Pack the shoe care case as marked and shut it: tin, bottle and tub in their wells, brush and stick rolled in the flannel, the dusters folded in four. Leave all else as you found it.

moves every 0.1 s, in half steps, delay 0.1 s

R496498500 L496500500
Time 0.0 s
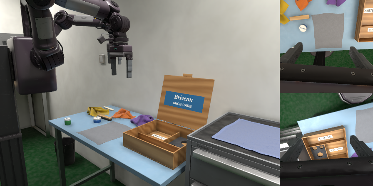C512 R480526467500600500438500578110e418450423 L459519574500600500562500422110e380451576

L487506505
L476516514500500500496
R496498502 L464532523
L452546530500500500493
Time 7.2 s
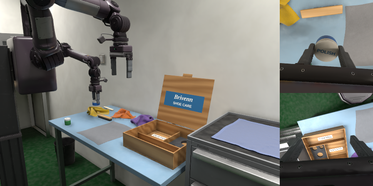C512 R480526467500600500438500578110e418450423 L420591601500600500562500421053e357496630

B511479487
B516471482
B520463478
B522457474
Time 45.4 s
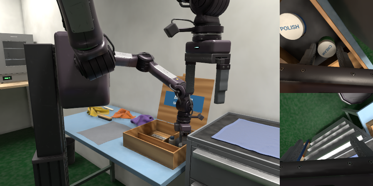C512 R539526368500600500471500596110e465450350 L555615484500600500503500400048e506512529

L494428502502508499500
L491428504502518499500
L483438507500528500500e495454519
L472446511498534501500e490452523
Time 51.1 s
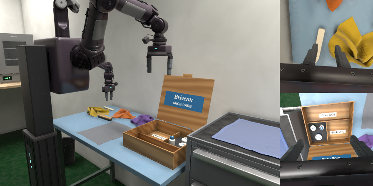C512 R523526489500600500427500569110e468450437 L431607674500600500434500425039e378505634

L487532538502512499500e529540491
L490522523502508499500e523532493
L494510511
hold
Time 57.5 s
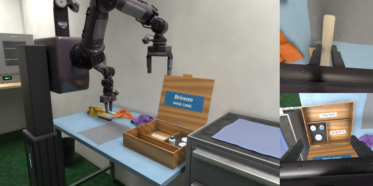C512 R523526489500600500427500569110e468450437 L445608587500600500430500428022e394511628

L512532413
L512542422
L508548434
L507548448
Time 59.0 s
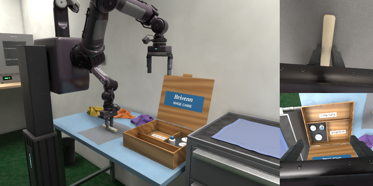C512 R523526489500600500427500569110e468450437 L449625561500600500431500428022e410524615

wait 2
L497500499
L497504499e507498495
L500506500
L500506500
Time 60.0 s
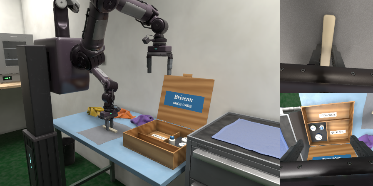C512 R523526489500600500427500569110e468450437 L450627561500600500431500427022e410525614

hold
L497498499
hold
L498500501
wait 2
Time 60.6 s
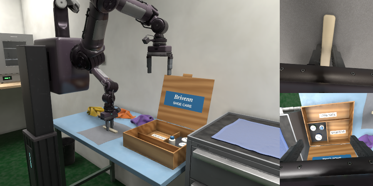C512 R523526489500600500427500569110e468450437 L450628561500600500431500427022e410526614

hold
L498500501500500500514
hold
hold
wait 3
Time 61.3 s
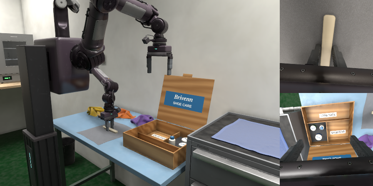C512 R523526489500600500427500569110e468450437 L450628561500600500431500427035e410526614

hold
hold
L496478500
L495458504
L490446519500500500503
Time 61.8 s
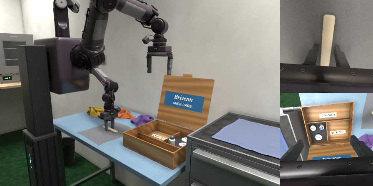C512 R523526489500600500427500569110e468450437 L450626561500600500431500427036e410525614

L485444536
L475458562500498500500
L469474584500496500500
L467484593e432470545
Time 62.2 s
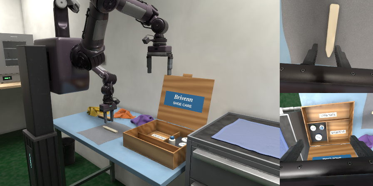C512 R523526489500600500427500569110e468450437 L446614571500600500432500427039e399516624

L467488593500498500500e431470539
L469490593
L469494593500498500500
L469496593500496500503
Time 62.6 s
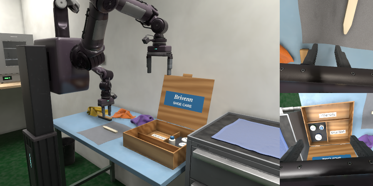C512 R523526489500600500427500569110e468450437 L439612593500600500433500426039e383511632

L470500592
L473508582
L476514568e464496506
L482516551e477498503
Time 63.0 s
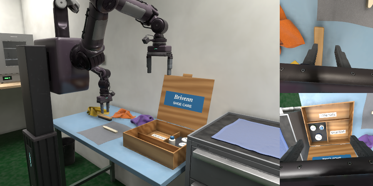C512 R523526489500600500427500569110e468450437 L434613610500600500434500425039e373510634

L488512535e486500502
L492506518e498498501
L495502504
hold
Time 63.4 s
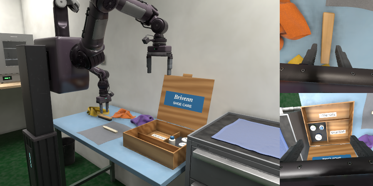C512 R523526489500600500427500569110e468451437 L431616618500600500434500425042e369509635

hold
hold
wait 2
L499500498
hold
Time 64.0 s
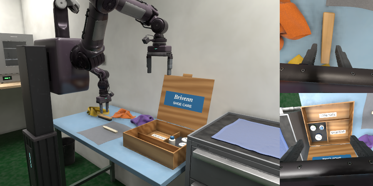C512 R523526489500600500427500569110e468451437 L431615618500600500434500425042e369509635

hold
hold
L497518499
L497534499
L496540500
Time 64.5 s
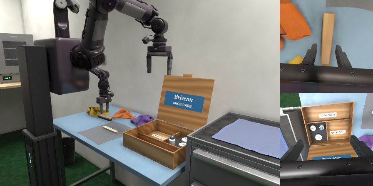C512 R523526489500600500427500569110e468451437 L431617618500600500434500425042e370510635

L496538500
L497522499501500497500
hold
hold
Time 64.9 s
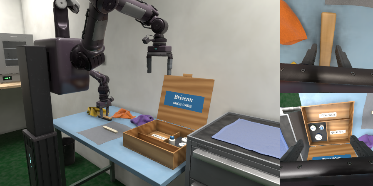C512 R523526489500600500427500569110e468451437 L431625618500600500434500425042e371514634

hold
hold
hold
L500498500
hold
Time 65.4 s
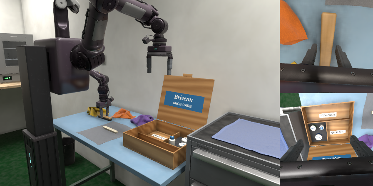C512 R523526489500600500427500569110e468451437 L431625618501600500434501425042e371514634

hold
hold
L498500501500500500493
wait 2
L497498499
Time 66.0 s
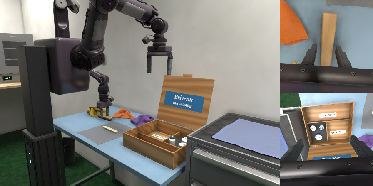C512 R523526489500600500427500569110e468451437 L431625618500600500434500425042e371514634

hold
hold
hold
L497500499500500500493
hold
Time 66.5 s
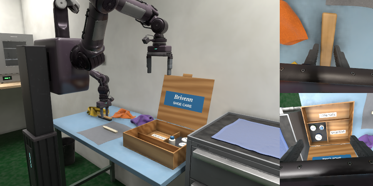C512 R523526489500600500427500569110e468451437 L431625618500600500434500425028e371514634

L497500499500500500493
hold
L498498501500500500493
hold
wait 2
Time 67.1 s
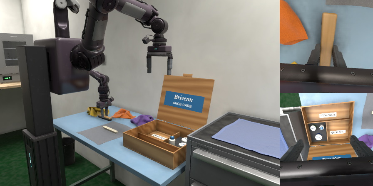C512 R523526489500600500427500569110e468451437 L431625618500600500434500425027e371514634

L500482494
L503466486
L511464468
L518470448
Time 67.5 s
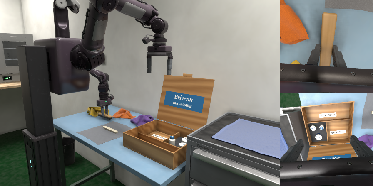C512 R523526489500600500427500569110e468451437 L433619614500600500434500424027e372512634

L528478435e548496491
L535488426500502500500
L536494418500504500500
L533496417
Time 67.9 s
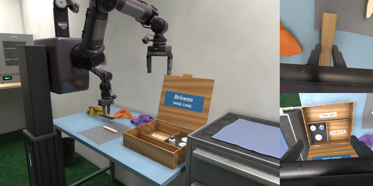C512 R523526489500600500427500569110e468450437 L439616601500600500434500425027e380512633

L532496420500502500500
L535496421
L535498421500502500500e569512463
L532500420500504500500e566512460
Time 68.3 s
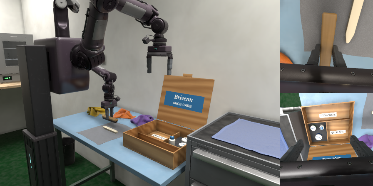C512 R523526489500600500427500569110e468450437 L447616583500600500433500426027e394516627

L528506430e557516460
L522514442e544516465
L513516458
L508514473499500498500
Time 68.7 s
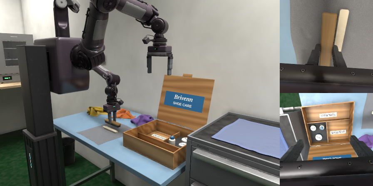C512 R524526489500600500427500569110e468450437 L454618568500600501431500427027e407519618

L503508486
hold
hold
hold
hold
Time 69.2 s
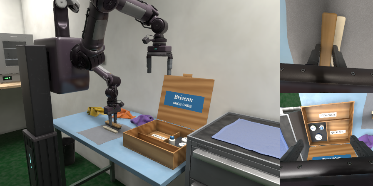C512 R523526489500600500427500569110e468450437 L455620565500600500431500427027e410521616

L498500501
L498502501
L497506499
L497508499
L496508502
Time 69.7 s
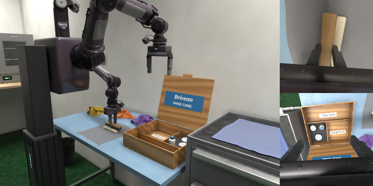C512 R523526489500600500427500569110e468450437 L455621565500600500431500427027e410522615

L496508502
L497510499
L497510499
L497510499
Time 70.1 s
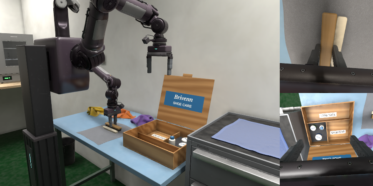C512 R523526489500600500427500569110e468450437 L455623566500600500431500427027e410523615

L497508499
L497506499
L498506501
L498498501
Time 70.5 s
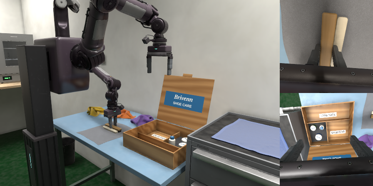C512 R523526489500600500427500569110e468450437 L455625565500600500431500427027e410524615

L498498501
hold
hold
hold
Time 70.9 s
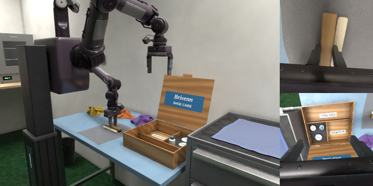C512 R524526489500600500427500569110e468450437 L455625565500600500431500427027e410524615

hold
L498500501500500500510
L498500501500500500509
hold
hold
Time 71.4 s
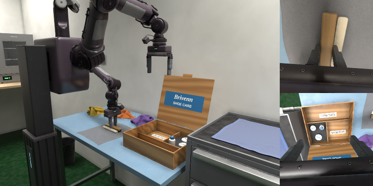C512 R523526489500600500427500569110e468450437 L455625566500600500431500427027e410524615

hold
hold
hold
hold
L496480502
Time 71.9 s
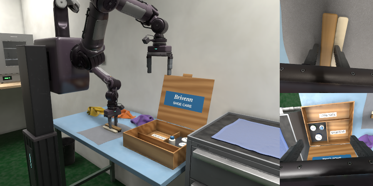C512 R523526489500600500427500569110e468450437 L455625566500600500431500427036e410524615

L494466507498502501495
L487466531
L482476557500500500494
L483488576
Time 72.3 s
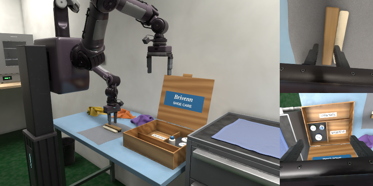C512 R523526489500600500427500569110e468450437 L453618572500600500431500428036e405519620

L487500585
L492504587
L493506585e466482522
L493504563e479488513
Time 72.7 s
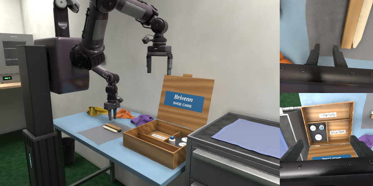C512 R523526489500600500427500569110e468450437 L451619591500600499431500428030e395516627

L496502538
L496500517
L497500503
hold
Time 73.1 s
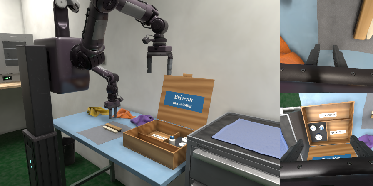C512 R523526489500600500427500569110e468450437 L451619597500600500431500428030e393515628

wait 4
L496500500
hold
hold
L497498499
hold
hold
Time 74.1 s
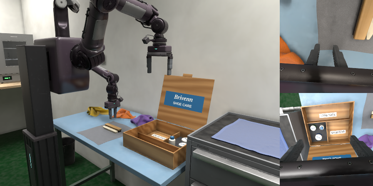C512 R523526489500600500427500569110e468450437 L450620596500600500431500428030e393515628

R497502499
R498508496503500501500
R500516496508500503500
R502522495510500503500e518528480
R504530494510498504500e523536476
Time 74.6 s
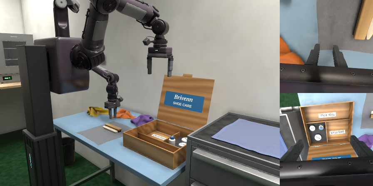C512 R524529489498600504427496569110e469454434 L450619597500600500431500428030e393515628

R503538497511496506500e527540476
R502546504513496506500e528548473
R499554509516496507500e533556474
R497562514516494508500e538564476
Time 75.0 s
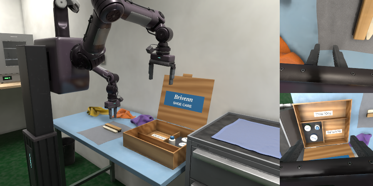C512 R525538489493599513426486566110e475465427 L451619596500600500431500428030e393515628

R493568525516490508500e542572481
R488574535516486508500e547578488
R482578546516484508500e550584497
R474580558515480509500e554584506
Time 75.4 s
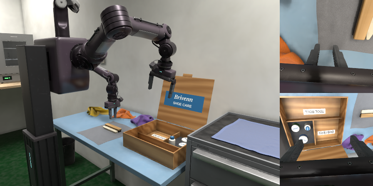C512 R524554495484596525422472557110e484482424 L451619596500600500431500428030e393515628

R466580570514476507500e557586518
R459576579513472506500e558582531
R451570587512468504500e560580542
R442566591510464503500
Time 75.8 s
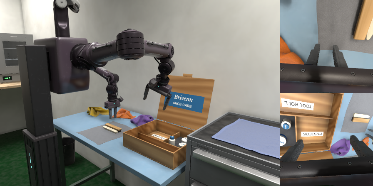C512 R517572511473591530415462537110e497500430 L451620596500600500431500428030e393515628

R438558592508462499500
R434554587507460497500e553558573
R433546585506458493500e551540583
R435540578504456490500e548528591
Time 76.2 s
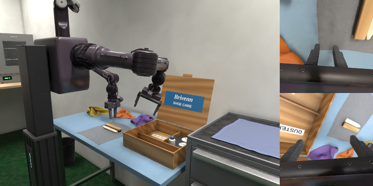C512 R505584529465590527409461511110e506510441 L451619597500600500431500428030e393515628

R436536567501456487500e541524596
R442532558500456483500e535512596
R449528549499456481500e528500596
R458524541498458479500e521492589
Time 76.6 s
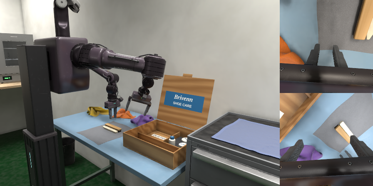C512 R491593545467593516407470478110e515515461 L451620597500600500431500428030e393515628

R468522532500462478500e514486583
R476520525498464479500e509482581
R484516519497466477500e505476576
R492514516497470477500e501474566
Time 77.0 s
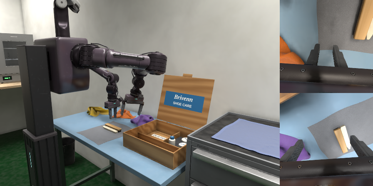C512 R484599553478597506415484451110e518512480 L450620596500600500431500428030e393515628

R496510512499474481500e497480557
R499506509498476484500e495482552
R502504506498480484500e495480545
R503504503499486487500
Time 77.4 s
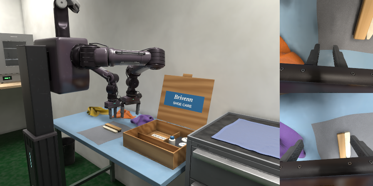C512 R484601556493600501426495433110e518507493 L450619597500600500431500428030e393515628

R502502504499490492500
hold
R500498500499498498500
hold
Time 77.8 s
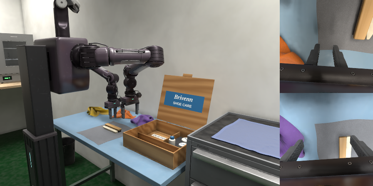C512 R484602557499600500431500428110e517505497 L450620597500600500431500428030e393515628

hold
R497500499
hold
R497498497
R495498498
hold
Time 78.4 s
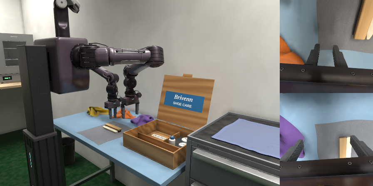C512 R484602557500600500431500427110e517505497 L450619597500600500431500428030e393515628

hold
hold
R500510504500500500486 L497502499
R502522510500500500460 L499508498
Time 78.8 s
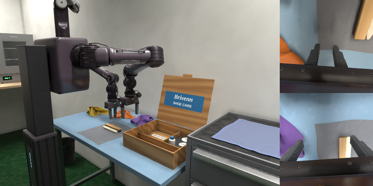C512 R484602557500600500431500427110e517505497 L450620597500600500431500428030e393515628

R502538516499500498460e493516526 L499514498
R502552521501500497460e491522532 L499516498
R501558519502500499460e490526530 L500518500
R501560513500500500460 L497520499
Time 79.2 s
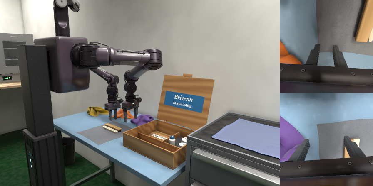C512 R485612561500600500431500427073e516509502 L451623596500600500431500428030e394517627

R500558506500500500465 L499518498
R498558501502500499478 L499516498
R497544499 L499512498
R497526499 L498508496
